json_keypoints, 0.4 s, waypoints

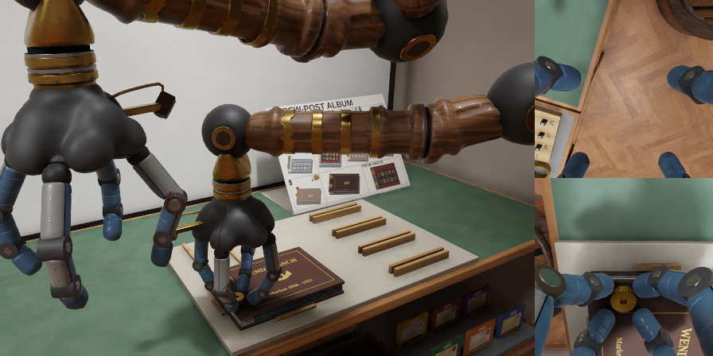R 493 201 60, 0 -1 -100, 71 -70 1, 33, tips 0 -27 178, 26 0 178, 0 26 178, -27 0 178. L 347 429 269, 0 -1 -100, -43 -90 1, 114, tips 0 67 179, 66 0 179, 0 -66 179, -66 0 179. Base. Camera -116 474 506, 82 -45 -34, -49 -87 -2
{"right": {"points": [492.4, 201.9, 180.2, 473.9, 220.0, 60.1, 511.6, 182.5, 60.4], "thumb": [0.0, -26.9, 178.4], "index": [25.7, -0.1, 178.4], "middle": [0.3, 25.9, 178.3], "ring": [-26.6, 0.0, 178.1]}, "left": {"points": [347.7, 429.6, 389.0, 319.0, 368.2, 269.5, 376.0, 489.3, 268.5], "thumb": [0.0, 66.9, 178.9], "index": [66.4, 0.3, 178.6], "middle": [0.1, -66.5, 178.5], "ring": [-66.5, 0.2, 178.6]}, "base": [0.0, 0.0, 0.000]}

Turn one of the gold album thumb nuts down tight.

{"right": {"points": [492.5, 202.3, 180.4, 465.4, 200.8, 60.3, 520.3, 202.4, 60.5], "thumb": [0.0, -26.9, 178.3], "index": [26.6, -0.2, 179.0], "middle": [0.3, 26.5, 179.0], "ring": [-27.1, 0.0, 177.8]}, "left": {"points": [347.6, 429.4, 389.1, 318.9, 368.1, 269.5, 375.9, 489.3, 268.7], "thumb": [0.0, 67.1, 179.0], "index": [66.7, 0.3, 178.6], "middle": [0.2, -66.4, 178.6], "ring": [-66.5, 0.2, 178.7]}, "base": [0.0, -0.1, 0.000]}
